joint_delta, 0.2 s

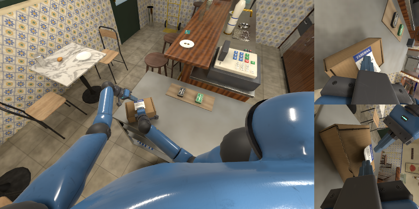R joints -34 -4 104 -39 -53 -44, 542 -34 123, 86 -2 -51, 51 -1 86, 0. L joints -9 41 49 41 -89 -20, 634 -17 127, -9 -66 -75, -44 -65 62, 0. Torso joints 801. Base. Head -17 57. Camera 97 -21 834, 53 -16 -83, -30 -95 0

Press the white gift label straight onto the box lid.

R501504484519493495501 L479512453501542493501 B500500500
